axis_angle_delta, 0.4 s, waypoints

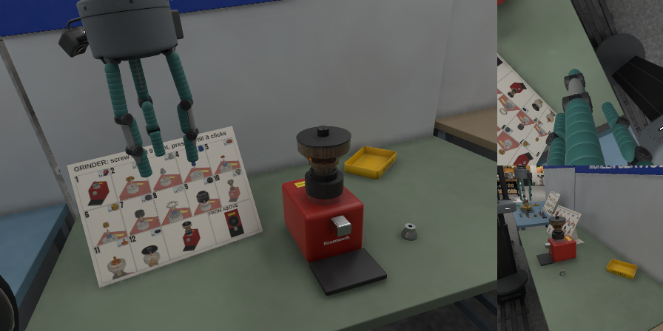R 413 178 375, 0 -1 -100, 0 -100 1, 61. Base. Camera 345 -244 542, 38 82 -44, 87 -47 -12

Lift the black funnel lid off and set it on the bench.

position: 0.0 -0.1 0.0; rotation: 0.91 0.41 0.02 0.1
base: 9.2 -2.4 8.7
